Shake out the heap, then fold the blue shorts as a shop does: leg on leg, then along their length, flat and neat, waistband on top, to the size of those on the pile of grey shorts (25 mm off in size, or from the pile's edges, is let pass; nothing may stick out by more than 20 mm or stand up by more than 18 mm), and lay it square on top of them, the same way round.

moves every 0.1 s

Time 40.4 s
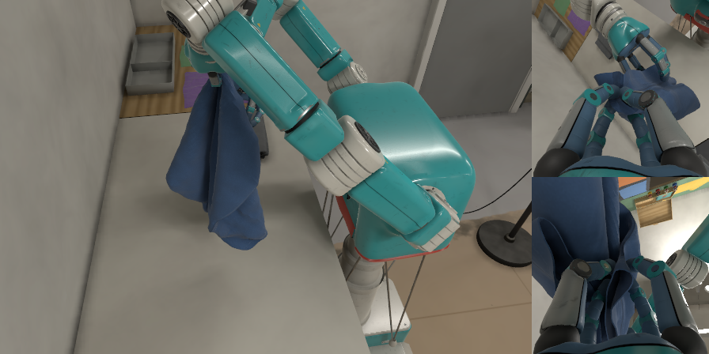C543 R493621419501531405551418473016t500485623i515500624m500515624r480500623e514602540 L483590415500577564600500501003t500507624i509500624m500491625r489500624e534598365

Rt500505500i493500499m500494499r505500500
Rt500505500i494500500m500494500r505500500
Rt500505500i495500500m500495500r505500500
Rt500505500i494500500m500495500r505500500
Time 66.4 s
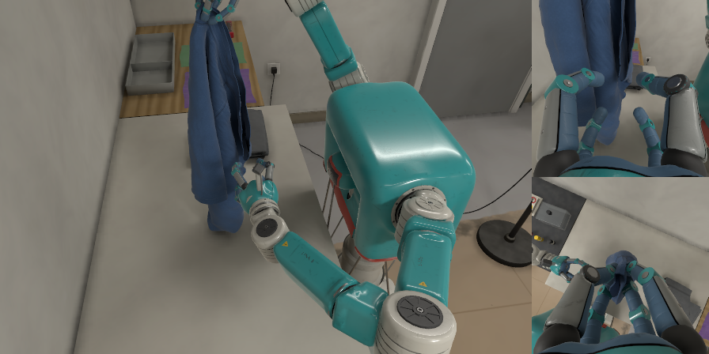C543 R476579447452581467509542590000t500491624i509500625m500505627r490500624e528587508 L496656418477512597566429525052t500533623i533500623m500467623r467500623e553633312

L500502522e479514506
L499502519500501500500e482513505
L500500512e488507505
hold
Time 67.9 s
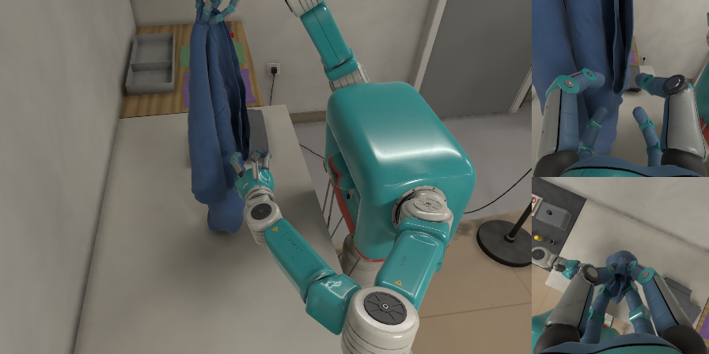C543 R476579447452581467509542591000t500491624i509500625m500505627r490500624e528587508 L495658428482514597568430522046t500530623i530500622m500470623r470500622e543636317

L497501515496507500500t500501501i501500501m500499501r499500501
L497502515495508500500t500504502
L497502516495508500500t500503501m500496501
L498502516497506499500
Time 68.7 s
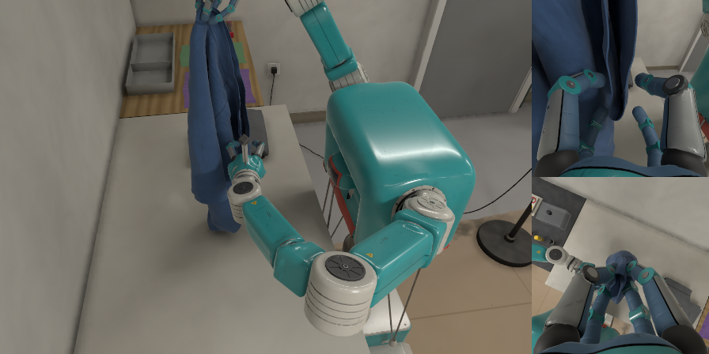C543 R476579447452581467509542590000t500491624i509500625m500505627r490500624e528587508 L493661441496522598570431518049t500531623i531500623m500469623r469500623e531632329

L501502512
L502501507
Le499496503
hold
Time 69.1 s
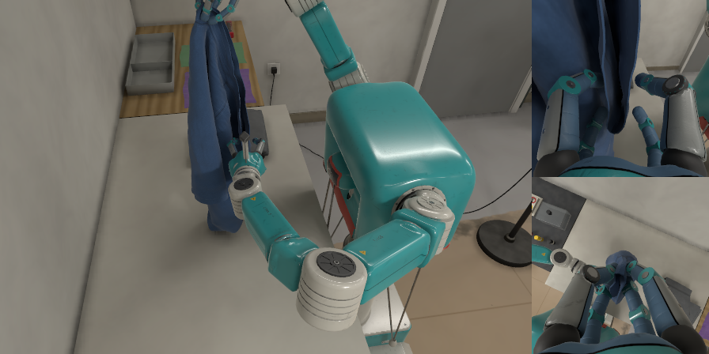C543 R476579447452581468509542591000t500491624i509500625m500505627r490500624e528587508 L493662444496521598570431518049t500531623i531500623m500469623r469500623e528632331

hold
hold
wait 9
Lt500499500i499500500m500501500r501500500
Lt500495500i495500500m500505500r505500500
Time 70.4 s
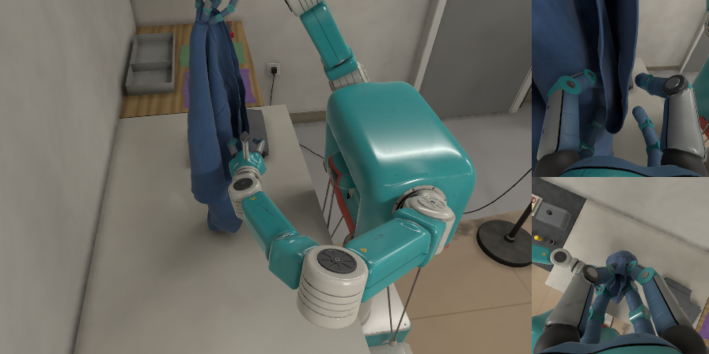C543 R476579447452581467509542590000t500491624i509500625m500505627r490500624e528587508 L493662444496521598570431518049t500531623i531500623m500469623r469500623e529632331

hold
Lt500495500i495500500m500505500r505500500
Lt500495500i495500500m500505500r505500500
Lt500495500i495500500m500505500r505500500
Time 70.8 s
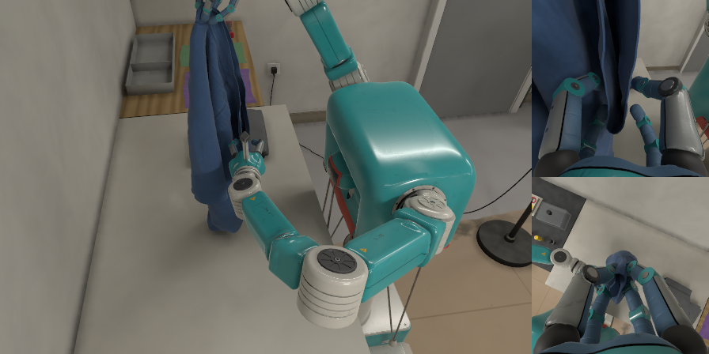C543 R476579447452581467509542590000t500491624i509500625m500505627r490500624e528587508 L493662444496521598570431518037t500525623i525500623m500474623r474500623e529632331

Lt500495500i495500500m500505500r505500500
Lt500495500i494500500m500505500r506500500
Lt500495500i494500500m500505500r506500500
Lt500495500i494500500m500505500r506500500
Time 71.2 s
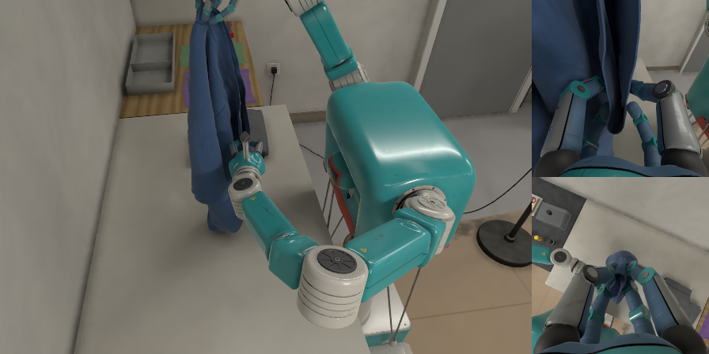C543 R476579447452581467509542590000t500491624i509500625m500505627r490500624e528587508 L493662444496521598570431518025t500519623i519500624m500480623r481500623e529632331

Lt500495500i494500500m500505500r506500500
Lt500495500i494500500m500505500r506500500
Lt500495500i494500500m500505500r506500500
Lt500495500i494500500m500506500r506500500
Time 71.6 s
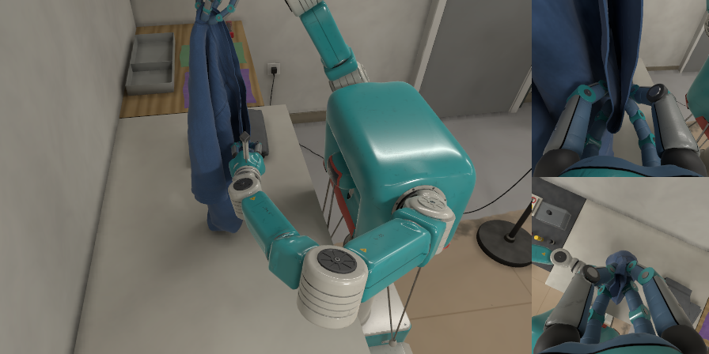C543 R476579447452581467509542590000t500491624i509500625m500505627r490500624e528587508 L493662444496521598570431518014t500513623i513500624m500485623r487500624e529632331

Lt500495500i494500500m500506500r506500500
Lt500494499i493500499m500506499r507500499
Lt500493499i492500499m500507499r507500499
Lt500494499i490500500m500507499r509500500
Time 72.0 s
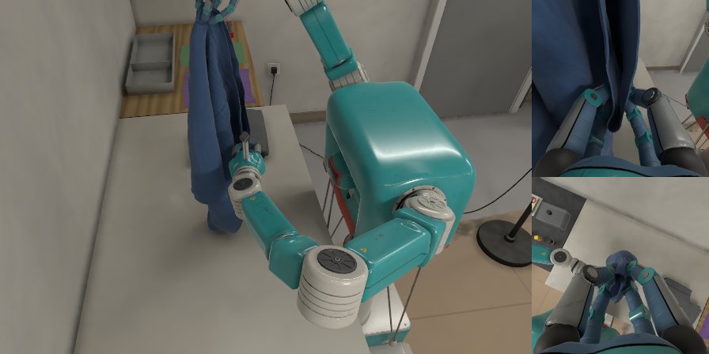C543 R476579447452581467509542590000t500491624i509500625m500505627r490500624e528587508 L493662444496521598570431518008t500510625i510500626m500488625r490500625e529632331

Lt500498498i494500498m500508498r510500500
Lt500498498i496500496m500511500r505500497
Lt500493497i490500495m500512498r509500495
Lt500482490i472500484m500525483r527500482
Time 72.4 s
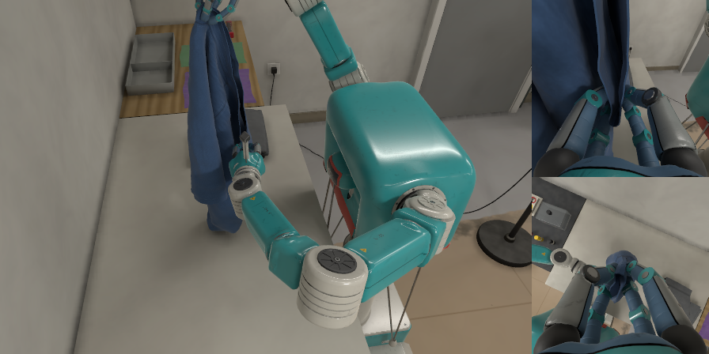C543 R476579447452581467509542590000t500491624i509500625m500505627r490500624e528587508 L493662444496521598570431518006t500510625i509500626m500490628r491500627e529632331

Lt500473481i459500469m500537465r540500467
Lt500468474i454500456m500542454r545500455
Lm500541456r544500456
Lm500541457
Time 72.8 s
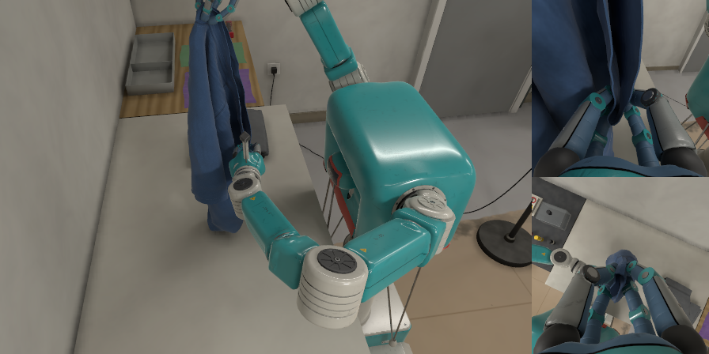C543 R476579447452581467509542590000t500491624i509500625m500505627r490500624e528587508 L493662444496521598570431518005t500509624i507500626m500491626r493500626e529632331

hold
hold
hold
hold
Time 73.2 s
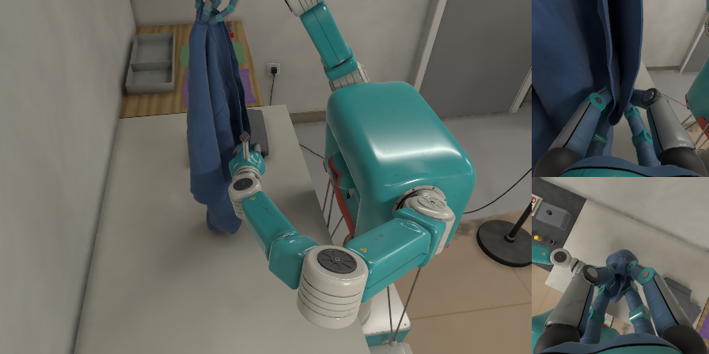C543 R476579447452581467509542590000t500491624i509500625m500505627r490500624e528587508 L493662444496521598570431518005t500509624i507500626m500491626r493500626e529632331

hold
hold
hold
hold
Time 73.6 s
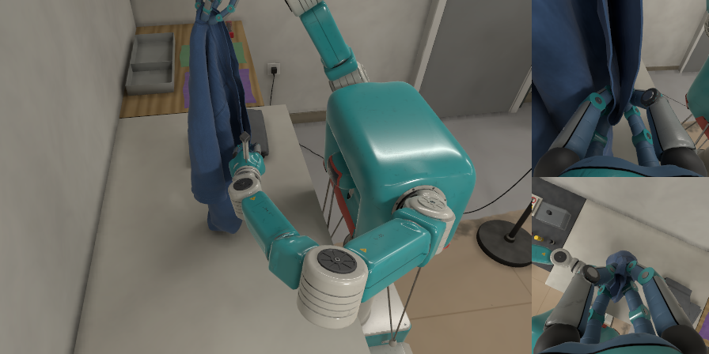C543 R476579447452581467509542590000t500491624i509500625m500505627r490500624e528587508 L493662444496521598570431518005t500509624i507500626m500491626r493500626e529632331

hold
hold
hold
hold
